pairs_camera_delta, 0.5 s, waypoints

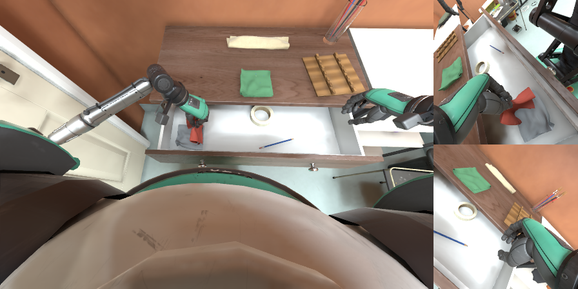R 428 -92 464, 0 28 96, -19 -94 28, 22, tips 15 28 124, 21 65 125, 4 65 125, -12 66 122, -27 68 109. L -80 -79 561, -19 33 93, -98 -11 -16, 0, tips 15 -38 126, 21 -51 126, 4 -51 125, -12 -47 122, -28 -49 109. Base. Head 6 66. Camera 642, -1 -33 -94

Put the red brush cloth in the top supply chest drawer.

R: position x=+0 y=+0 z=+0 grip=+1 thumb thumb_x=+0 thumb_y=+0 thumb_z=+0 index index_x=+0 index_y=+1 index_z=+0 middle middle_x=+0 middle_y=+1 middle_z=+0 ring ring_x=-1 ring_y=+0 ring_z=+0 little little_x=+0 little_y=+0 little_z=+0 | L: position x=+74 y=+15 z=+34 rotation rx=+0.7 ry=-4.7 rz=+1.7 thumb thumb_x=+0 thumb_y=-16 thumb_z=-5 index index_x=-1 index_y=+6 index_z=-2 middle middle_x=+0 middle_y=+2 middle_z=-1 ring ring_x=+0 ring_y=+0 ring_z=+0 little little_x=+0 little_y=+0 little_z=+0 | base forward=+0 left=+0 turn_left=+0.0
